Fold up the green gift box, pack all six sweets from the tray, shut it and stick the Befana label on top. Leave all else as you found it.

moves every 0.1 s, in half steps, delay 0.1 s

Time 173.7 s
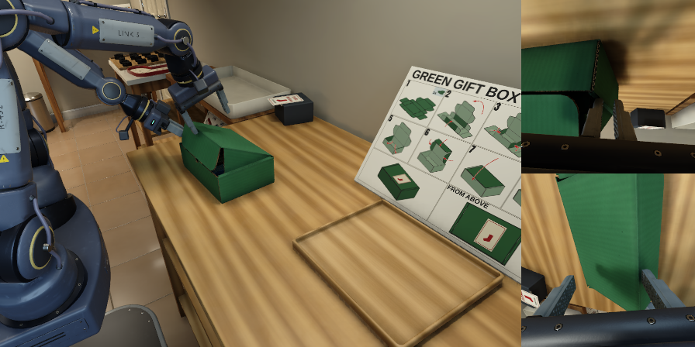C531 R462583454519593532418533453088e403509377 L442601473572566520472501596014e347505450

R513482506502500498500
R511474486
R507464457
R501456435
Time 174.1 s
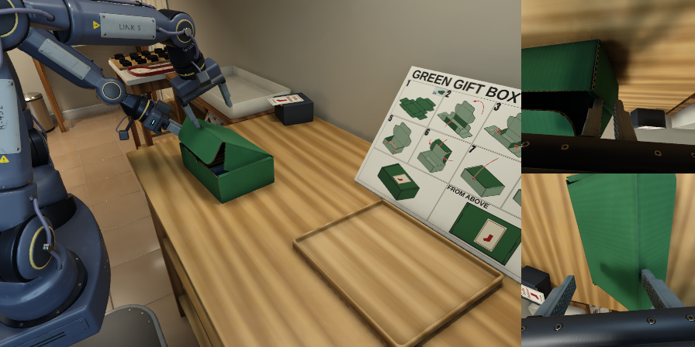C531 R464577451519593533418533453088e403508373 L442601473572566520472501596014e347505450

R498454431500500500460
R500464429503502509460
R507478426506504521460
R510498431510506538460
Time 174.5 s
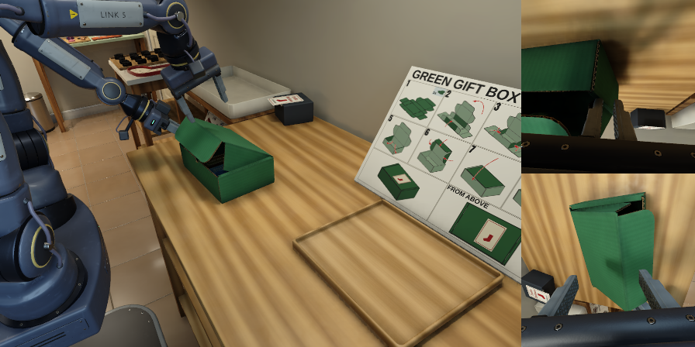C531 R465569435513593535415529455066e404506358 L442601473572566520472501596014e347505450

R508514441515508555460e539506486
R508520451518510562462
R507520457519512564500
R509520461519512566500
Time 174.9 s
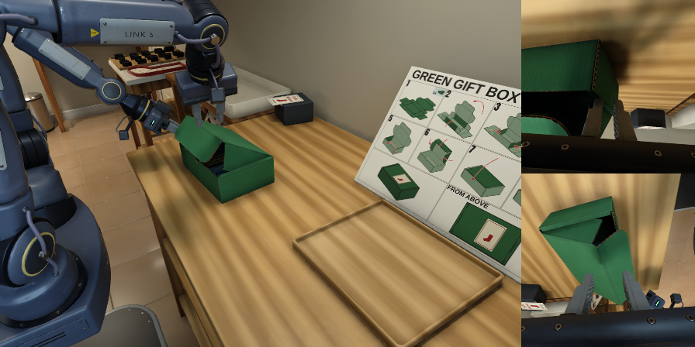C531 R466573424477586546407495463023e414508357 L442601473572566520472501596014e347505450

R510520465519512564500
R511520469518510562500
R514520468519512564500
R518522469519512564500
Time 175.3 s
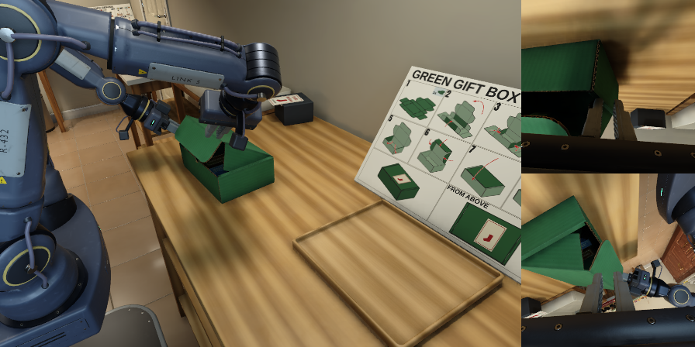C531 R469577417447560560415457468014e430514361 L442601473572566520472501596014e347505450

R522524469519512564500
R524530470519510564500e594566484
R526540468519510564500e597576458
R521532475515508545500e568560461
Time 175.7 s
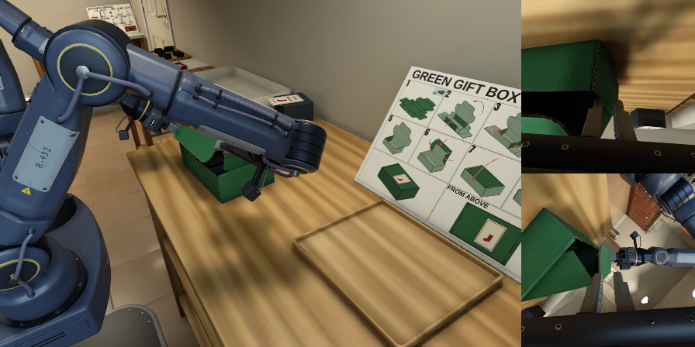C531 R474584410433520571441427465014e450528358 L442601473572566520472501596014e347505450

R510514490505504519500e527526482
hold
hold
R498500500
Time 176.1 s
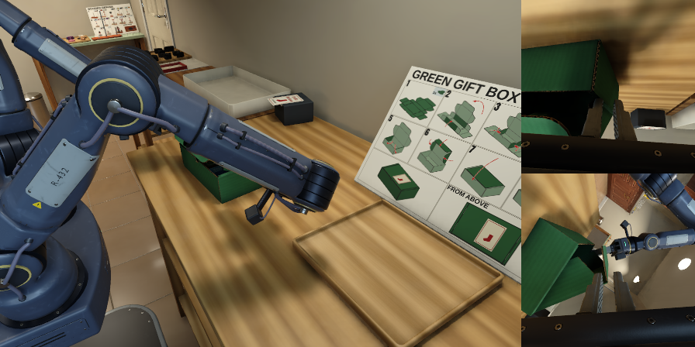C531 R476586409433513573447423464014e453531356 L442601473572566520472501596014e347505450

hold
R491504507502502498503
R472516524507504493500e492492486
R455524537510504488500e488488486
R452524541508504489500
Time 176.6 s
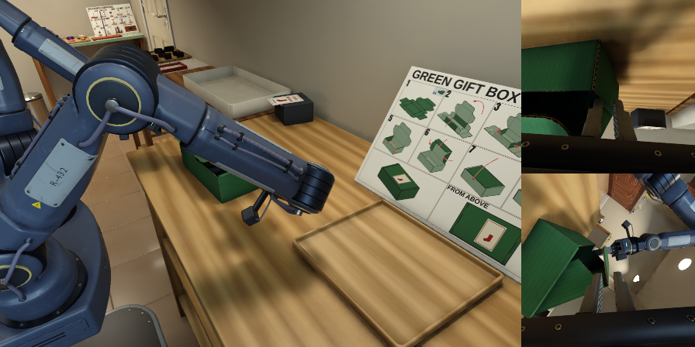C531 R473587411434513574445425463017e452531355 L442601473572566520472501596014e347505450

R456518543505502493500
R461512540
R470506533500500498483
R482502519
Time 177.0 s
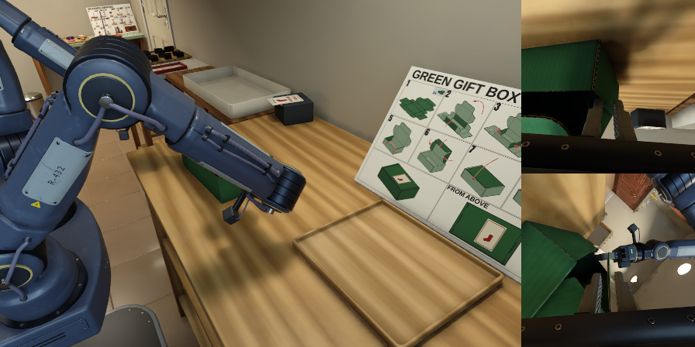C531 R463592420436513576440430461017e450528356 L442601473572566520472501596014e347505450

hold
hold
hold
hold
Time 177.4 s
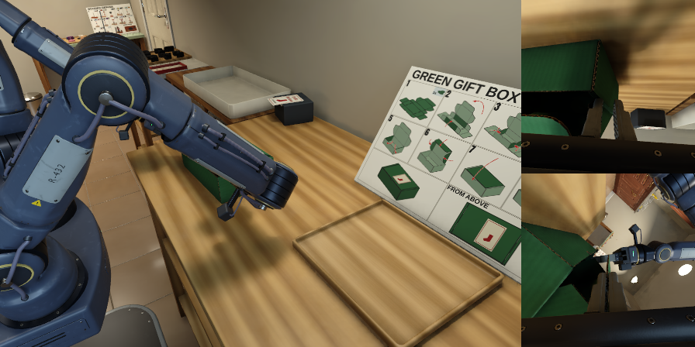C531 R462592422436513576440430461002e450528356 L442601473572566520472501596014e347505450

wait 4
R500494500499500504500
R506476503493504515500
R511460508490506525500
R514454511489508529500
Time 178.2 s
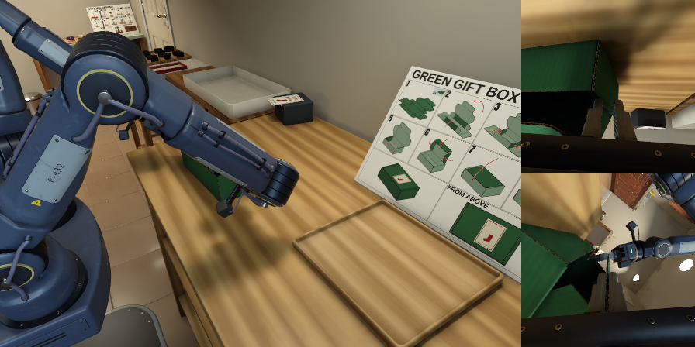C531 R463588423435511576447423465002e449527356 L442601473572566520472501596014e347505450

R518454511489510531500
R520454514487510530500
R522458514487510530500
R522460516487510530500
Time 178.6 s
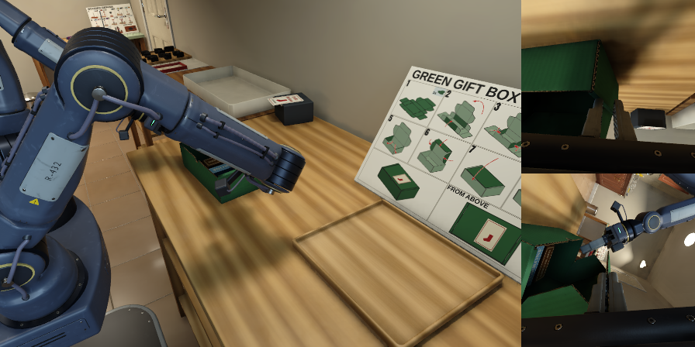C531 R467579425437505578464410477002e448526356 L442601473572566520473501596014e347505450

R524462516487510528500
R527462519487512528500
R529464519485512528500e494496509
R529468521485512528500
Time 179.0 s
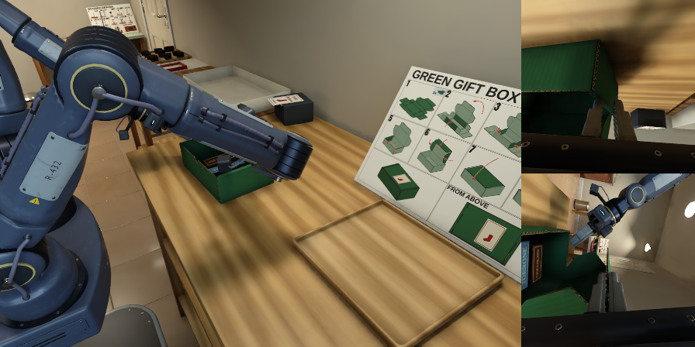C531 R472571429441501581483402489002e447526357 L442601473572566520473501596014e347505450

R531470522483512528500
R532474524483512526500
R532476524483512526500
R534478524483512526500
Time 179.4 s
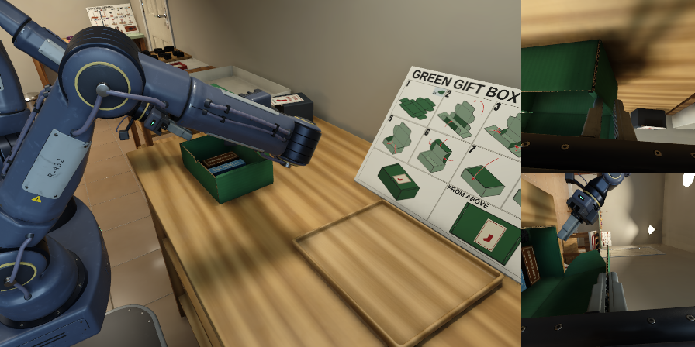C531 R479565434446500584503400502002e448527359 L442601473572566520473501596014e347505450

R536480525481512525500
R536482525481512525500
R538486525481512525500
R538488527479512525500
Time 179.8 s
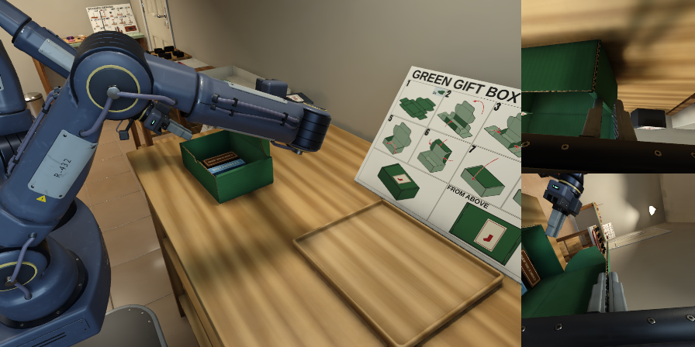C531 R486562438450501586520403513002e449528361 L442601473572566520473501596014e347505450

R540490527479510525500
R538494527480510523500
R535498522481510519500
R520498514488508510500
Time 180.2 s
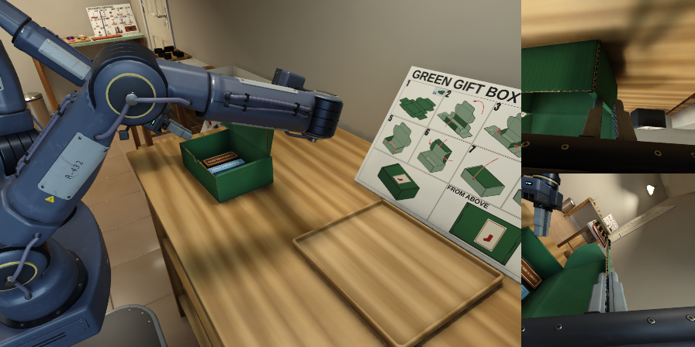C531 R495560444454506589540413527002e453533366 L442601473572566520472501596014e347505450

R500500500498504498500
R474502483511500482500
R456504470522496469500e479472482
R445508464526492464500
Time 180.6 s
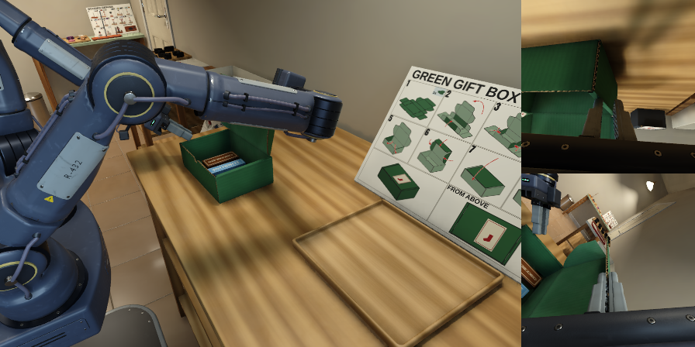C531 R492561441455504589532407520002e450530363 L442601473572566520472501596014e347505450

R447510468524488468514
R467504482514488480500
hold
hold
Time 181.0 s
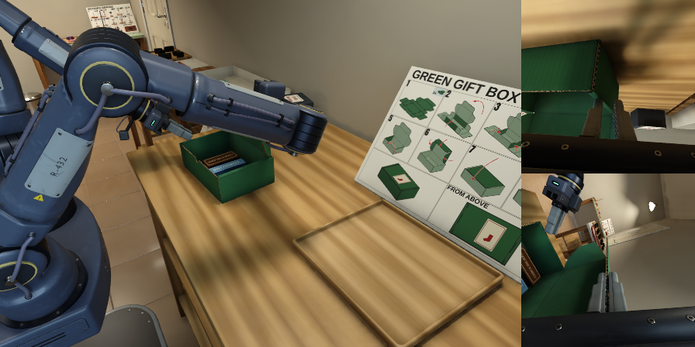C531 R485562437451502587516402511009e448527361 L442601473572566520472501596014e347505450

hold
R498500500
R498500500
hold
hold
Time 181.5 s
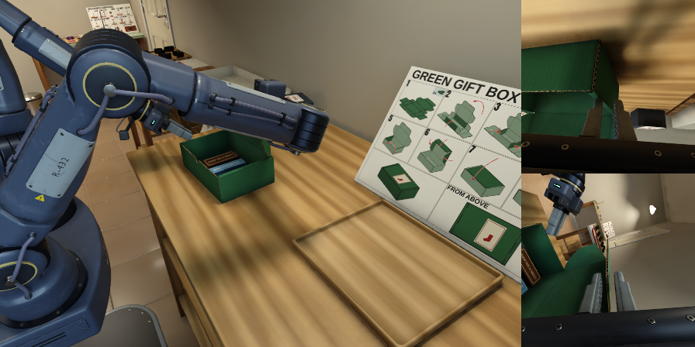C531 R485562437450502587516402511016e448527361 L442601473572566520472501596014e347505450

hold
R503500494 L491508503
R512500476 L488484512501498506500
R522498457 L482458519501494506500
R528496444 L481436527502492502500
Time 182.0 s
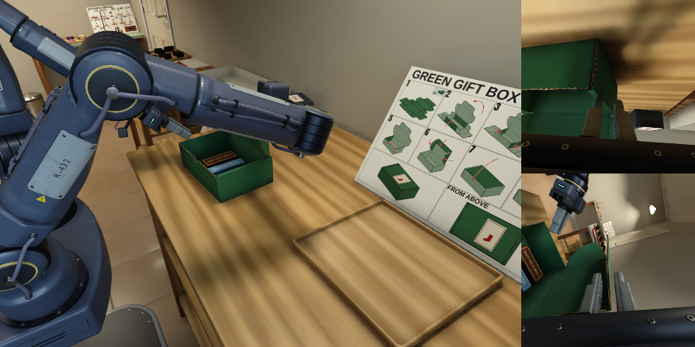C531 R488563433450502587516402511016e449528359 L441597475570568521471501596014e344505445

R534496435 L470430544
R533498439e522518469 L463438552e446502493
R521500461e515512474 L473462538e465502500
L490488512e492500499
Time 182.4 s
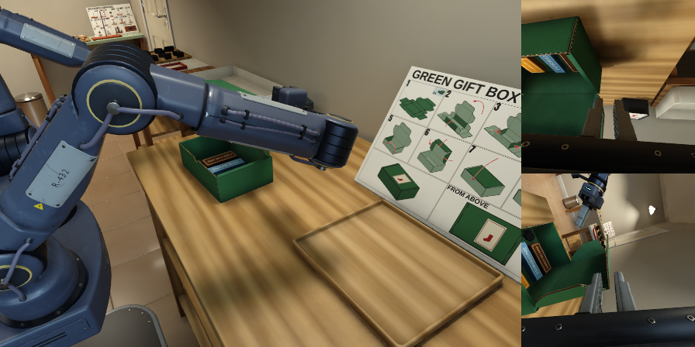C531 R494562421450502587516402511016e453531354 L435585484569568523469500595014e333505442

hold
hold
hold
hold
R498498500 L496498501
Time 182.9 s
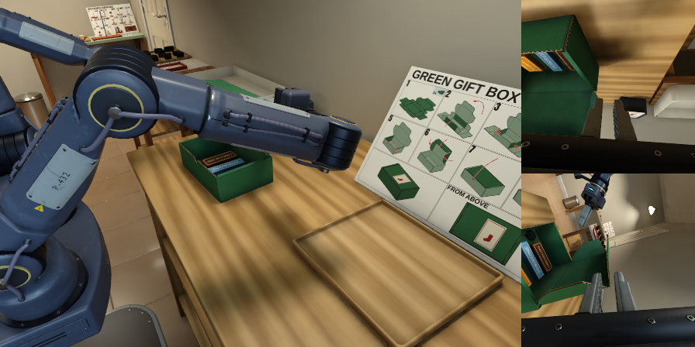C531 R494562421450502587516402511016e453531354 L435586484569568523468500595014e334505441

hold
hold
R492502499496500497527 L500498502500502500522
R460522499479496482500 L508486503499506504500
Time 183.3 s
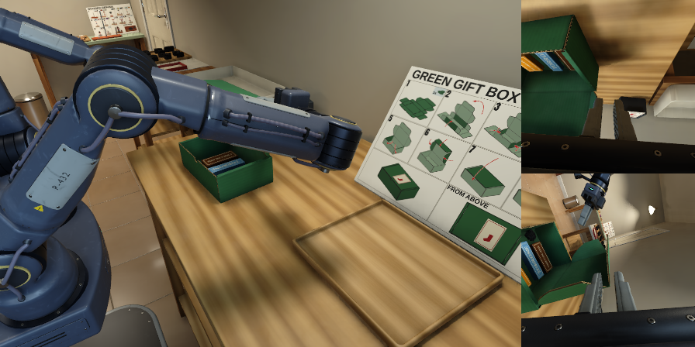C531 R494562421450502587516402511016e453531354 L435585484569569523469500595014e333505442

R427544500457492468500 L517472505501512508500
R421552501446490460500 L522466504500518510500
R432554505442490458500 L522466504498522512500
R442552506441490455500 L519468505498524514500
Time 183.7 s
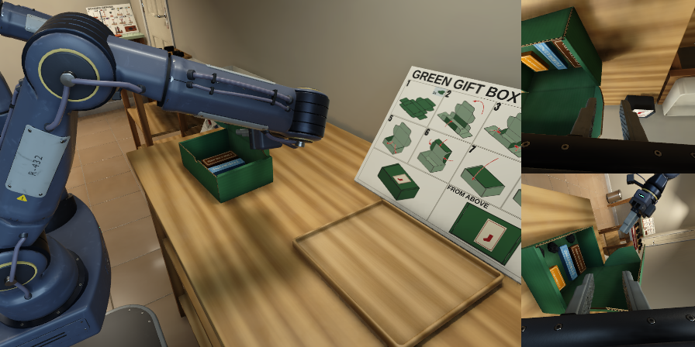C531 R479573422451545575489412546043e438519354 L440579485566574514481498598036e336505446

R446548505442490458500 L517468505500522514500
R451546504442490458500 L516470503500522514500
R454548508442490458500 L518470503500522514500
R461550516442490458500e448482544 L517468505500522514500
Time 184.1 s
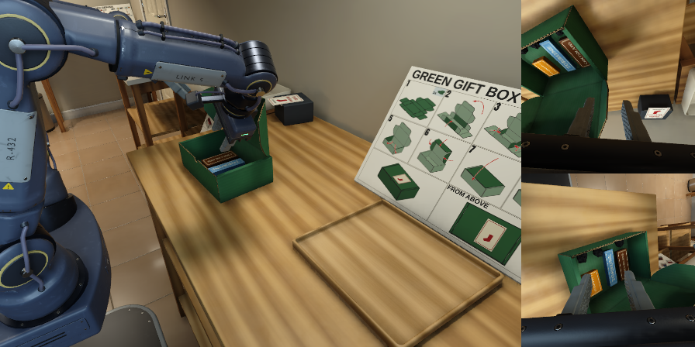C531 R469584423467584544462446575043e425512357 L443573486559581503497498600036e342505449

R470554523442490458500e454490567 L520466503498522514500
R480564533443490456500 L521466506498520512500
R490574537448490461500 L521468506498516510500
R496572526466494476500 L514478502499510506500
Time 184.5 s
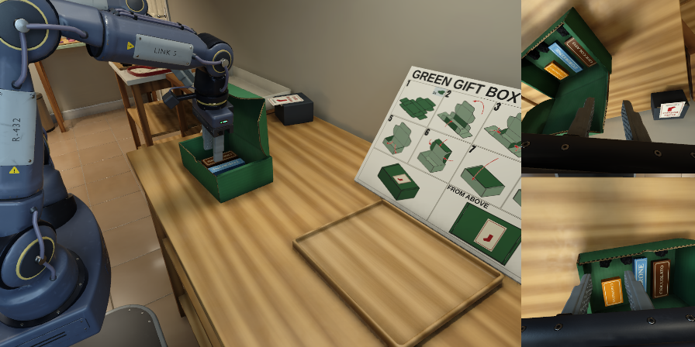C531 R464597430494600504446493584043e417512375 L448566488551586494512499599036e353506448

R498566510
R498562498
R499558496
R498534498
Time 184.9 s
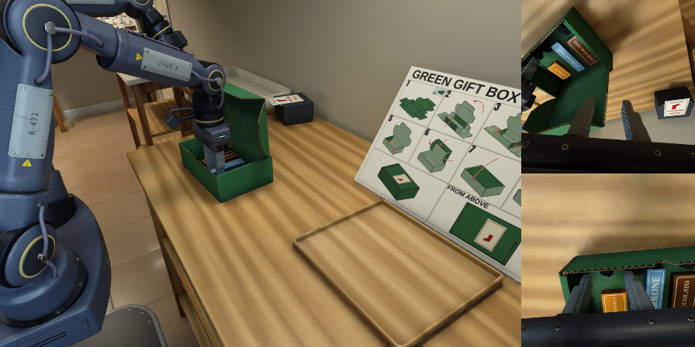C531 R464610431498600498446500584043e417514381 L449565488550586493514500599036e354506448

hold
hold
R500498498500500498500
hold
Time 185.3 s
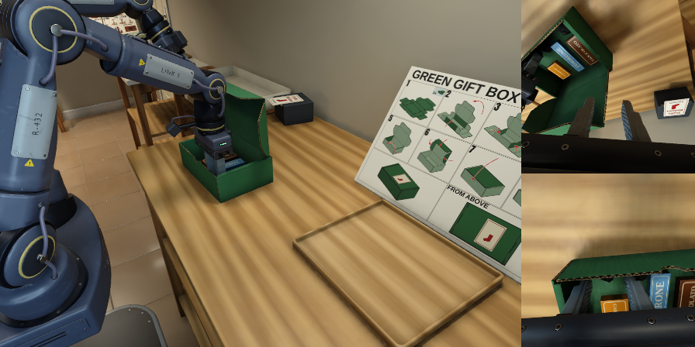C531 R464612431498600498446500584043e418515383 L449565488550586493514500599036e354506448

hold
R496520497
R496540497
R498538498
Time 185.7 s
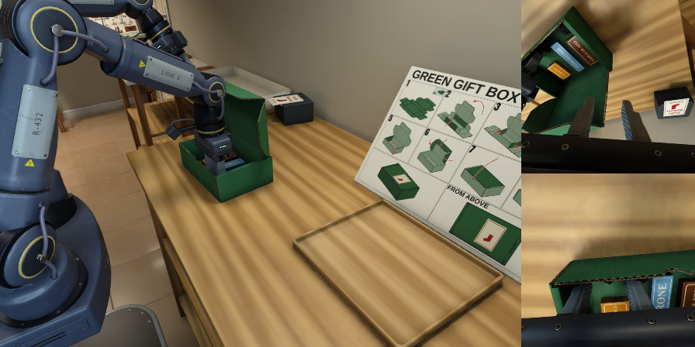C531 R464617431498600498446501584043e419516384 L449565488550586493514500599036e354506448

R498522500
R498512500
hold
hold
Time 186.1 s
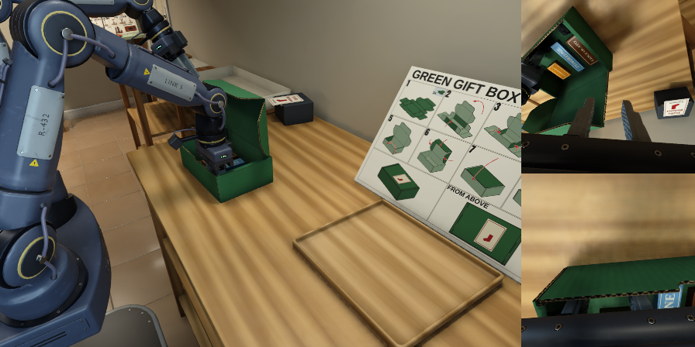C531 R464620431498600498446500584043e420517386 L449565488550586493514500599036e354506448

R498498498500500500475
hold
hold
hold
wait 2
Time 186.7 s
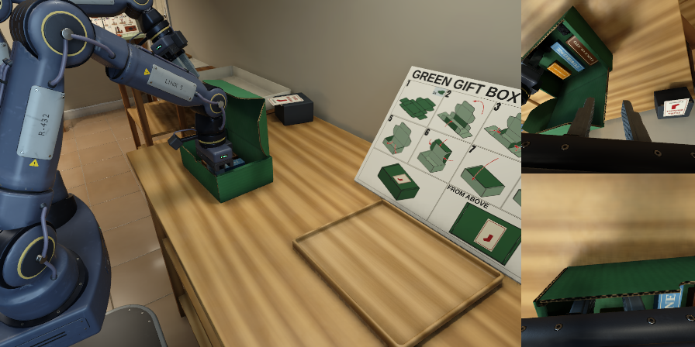C531 R464620431498600498446501584029e420517386 L449565488550586493514500599036e354506448

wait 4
R500498498
R502494498
R508492499
R520494503
R529498509
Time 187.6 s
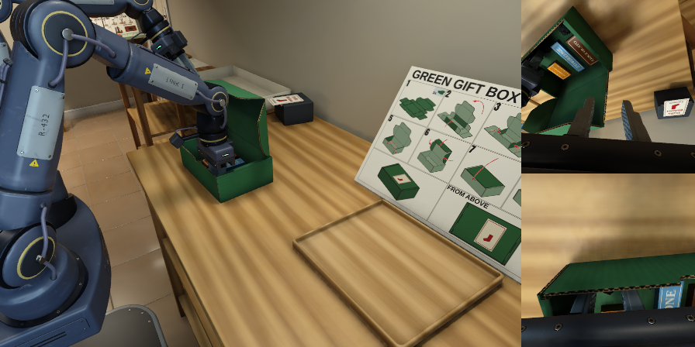C531 R466619431498600498446501584029e420517385 L449565488550586493514500599036e354506448

R530500513
R524502514
R515502509
R506504503500500500514
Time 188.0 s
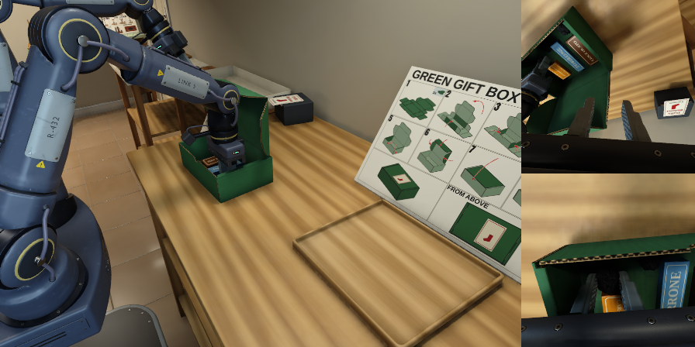C531 R472620434498600498446501584029e424520389 L449565488550586493513500599036e354506448

R500502500500500500509
hold
hold
hold
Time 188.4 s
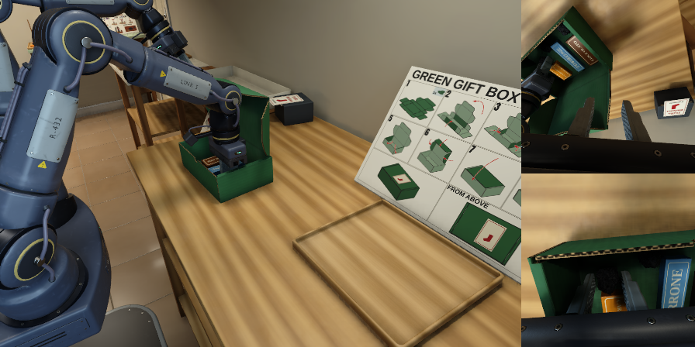C531 R472620434498600498446501584043e424521389 L449565488550586493514500599036e354506448

hold
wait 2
R498494498
R496470499
R489446502
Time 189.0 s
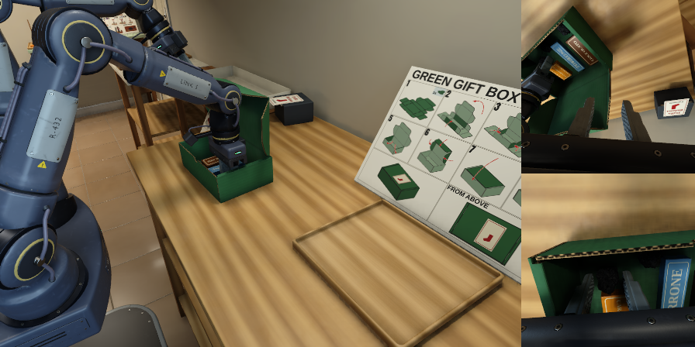C531 R472619434498600498446501584038e424520388 L449565488550586493514500599036e354506448

R468456511
R448480519e465488502
R435498525
R435502525
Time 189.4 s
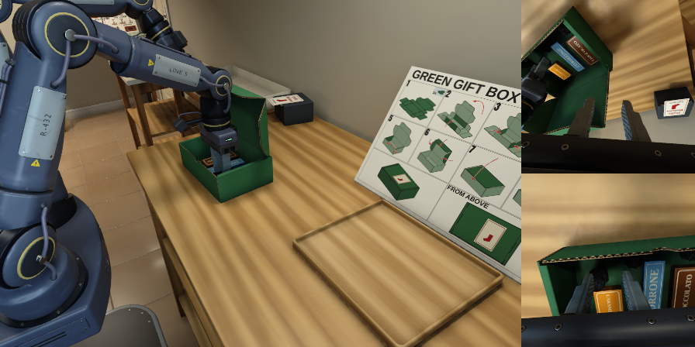C531 R466612436498600498446500584038e419517387 L449565488550586493514500599036e354506448

R457502515
hold
hold
hold
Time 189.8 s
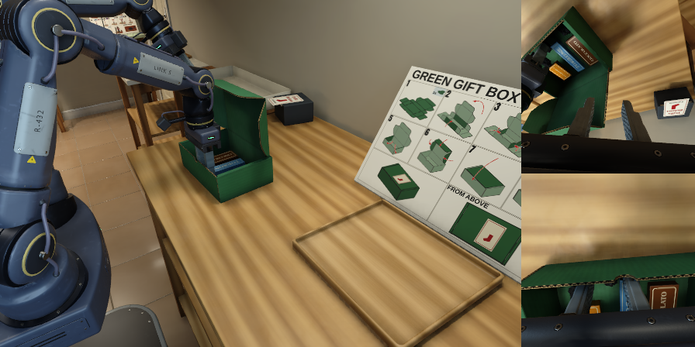C531 R457613440498600498446501584038e415516388 L449565488550586493514500599036e354506448

R498498500
R498502500
R498518498
R500534498
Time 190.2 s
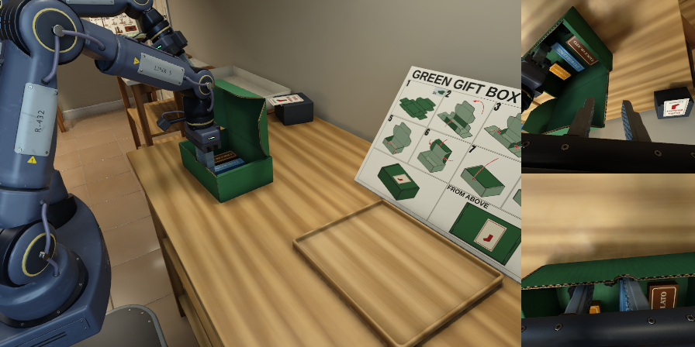C531 R457614440498600498446501584038e415517388 L449565488550586493514500599036e354506448

R500536498
R498526498
R498514498
hold
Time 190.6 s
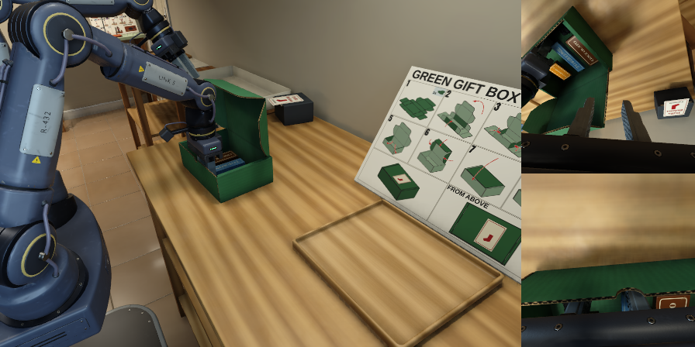C531 R457620440498600498446501584038e416518391 L449565488550586493514500599036e354506448

hold
R500498498502500500476
hold
hold
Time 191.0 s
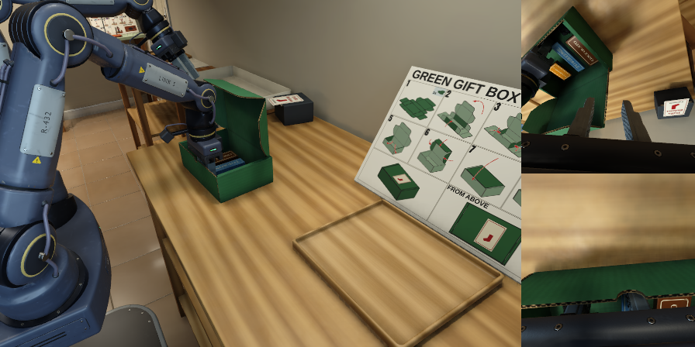C531 R457620440498600499446500584038e417518390 L449565488550586493514500599036e354506448

hold
hold
hold
hold
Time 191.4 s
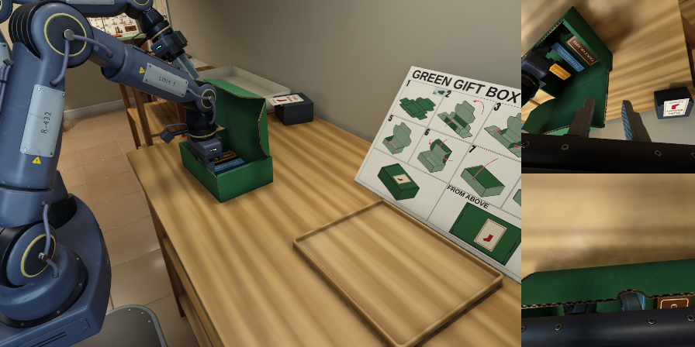C531 R457620440498600499446500584025e417518390 L449565488550586493514500599036e354506448

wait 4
R503496492500500498500
R510492490501500496500
R517492497506500491500
R521496506511500484500
R524500512511500482500
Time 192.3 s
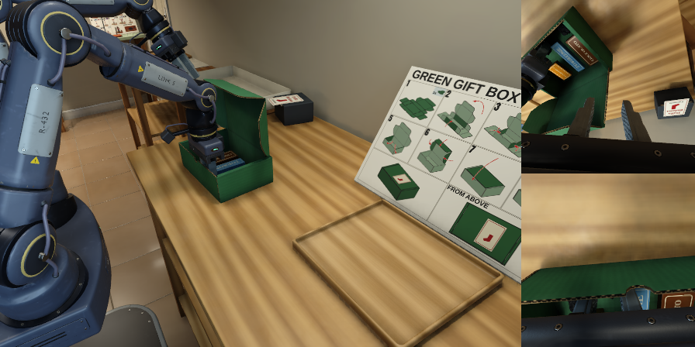C531 R459619439501600500446500584025e416518389 L449565488550586493514500599036e354506448

R522500514511500484500
R515500509
R506502503503500496515
R500502500500500500508
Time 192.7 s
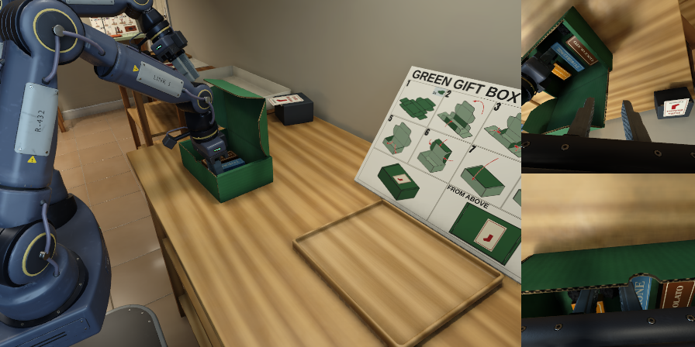C531 R464620442512599507446500584025e415517389 L449565488550586493514500599036e354506448

hold
hold
hold
hold
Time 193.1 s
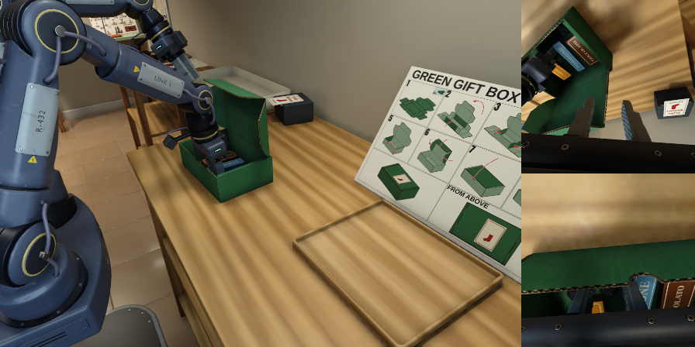C531 R464620442512599507446500584033e415517389 L449565488550586493514500599036e354506448

R498492498500500500514
R489464502497500504500
R478438510495500507500
R456452533492500511500
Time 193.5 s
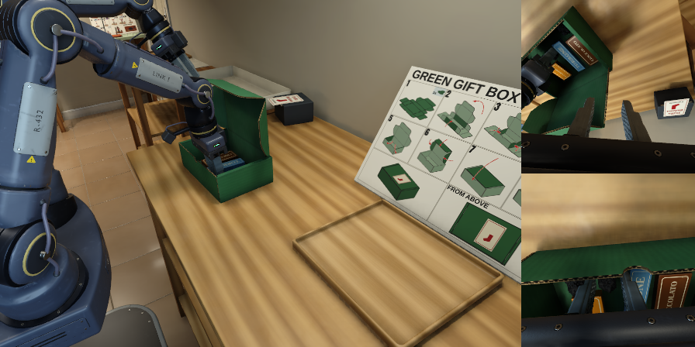C531 R462613443509599505446500584033e413516387 L449565488550586493514500599036e354506448

R435480558491500515500
R427504569491500515500
R432512563492498513500e484530556
R457510539
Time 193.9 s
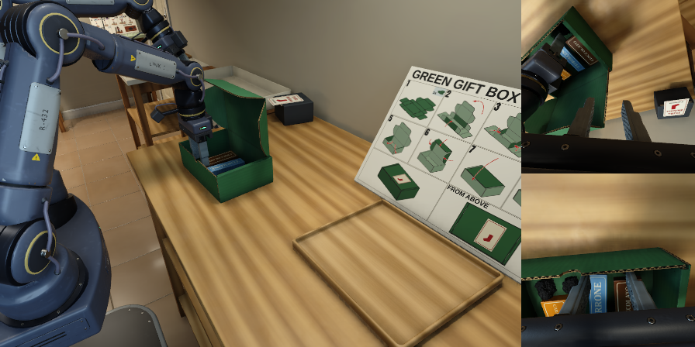C531 R448612456499600499445501584047e410520397 L449565488550586493513500599036e354506448

hold
hold
hold
hold
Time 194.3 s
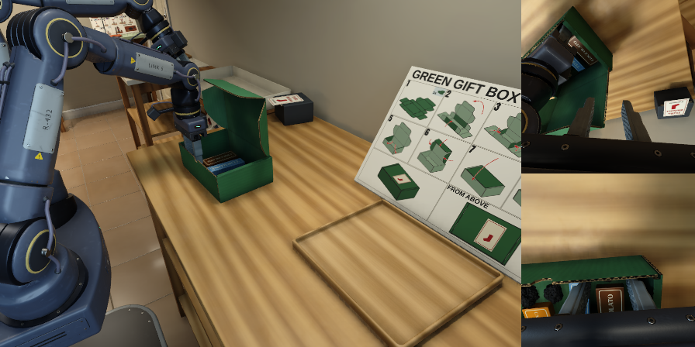C531 R446613458498600498445500584047e410521398 L449565488550586493514500599036e354506448

hold
hold
R500498498
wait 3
R498518498
R499536496
R499536496
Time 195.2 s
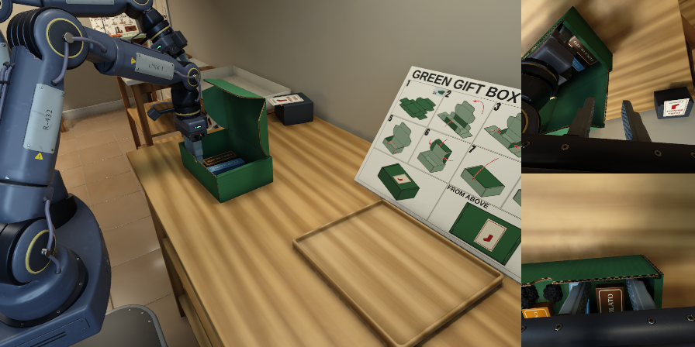C531 R446615458498600498445500584047e410522400 L449565488550586493514500599036e354506448

R498526498500502500473
R500514500
R500504498
hold
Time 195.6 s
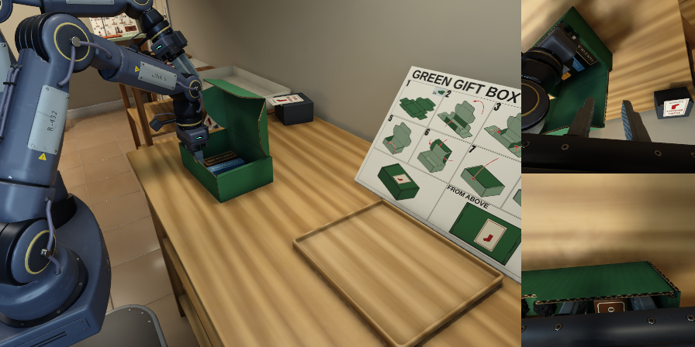C531 R446620458498600498446501584040e411523401 L449565488550586493514500599036e354506448

hold
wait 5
R498496498
R500486500
R502476500502500498500
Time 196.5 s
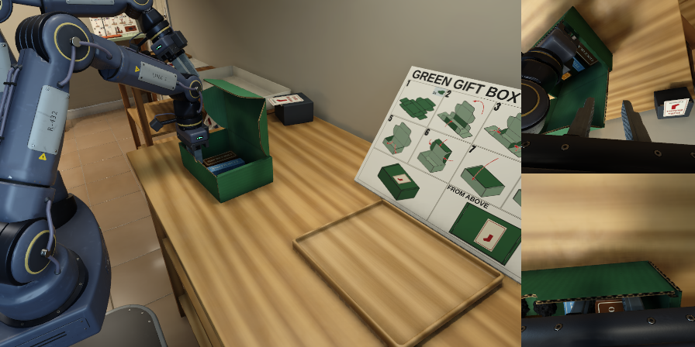C531 R446620458498600498446500584029e411523401 L449565488550586493514500599036e354506448

R508468503505500493500
R517468507509500485500
R532476516514498478500
R544488526517498474500
